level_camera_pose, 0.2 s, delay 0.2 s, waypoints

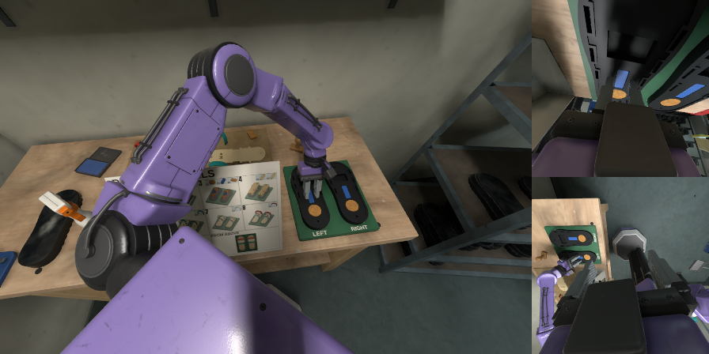R 422 201 89, 0 100 0, 30 0 -95, 94. L 159 600 346, 5 92 -39, 99 0 14, 27. Base. Head 34 55. Camera 650, 0 82 57, 100 0 0
R606550272500600500530500405094 L540650336505592461599500514027 B500500500 E500500

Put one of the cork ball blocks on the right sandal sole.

R605550272 L535641340505594466597503523027 B500500499 E497496
